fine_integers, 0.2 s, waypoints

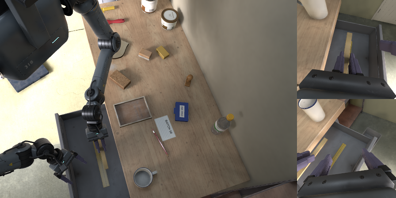R 375 -258 896, 62 4 -79, 6 -100 0, 94. L 394 -107 862, 51 -40 -76, -61 -79 0, 18. Base. Camera 659 -250 2100, -17 37 -91, 82 57 7
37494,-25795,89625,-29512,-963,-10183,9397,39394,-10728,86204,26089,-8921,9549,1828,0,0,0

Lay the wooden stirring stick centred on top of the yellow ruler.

37475,-25789,89643,-29504,-964,-10180,9397,38782,-12670,81220,26074,-8917,9544,1036,15,-10,-1
